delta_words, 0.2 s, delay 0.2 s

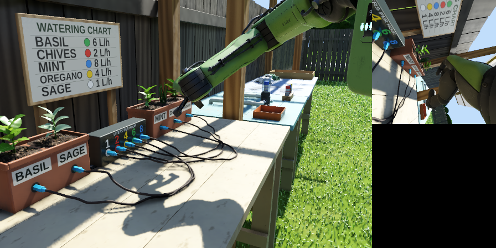R 20 174 949, 37 57 73, -61 -45 65, 29, tips 16 17 107, 16 77 108, 7 44 74, -10 40 66. Base. Camera 370, 0 26 96, 100 0 0

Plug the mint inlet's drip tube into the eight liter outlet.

done
